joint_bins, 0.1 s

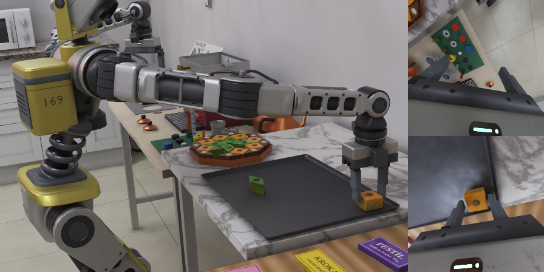R joints 79 61 -88 48 -89 81 -89, 480 -558 35, 0 0 -100, 97 -24 0, 52. L joints 111 74 -91 122 -74 103 -94, 340 301 221, 0 0 -100, -59 81 0, 110. Torso joints 365. Base. Camera -363 -1350 528, 46 84 -29, 86 -50 -7

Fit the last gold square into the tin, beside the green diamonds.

128 128 128 128 128 128 128 80 128 128 128 128 128 128 128 255 128 128 128 128
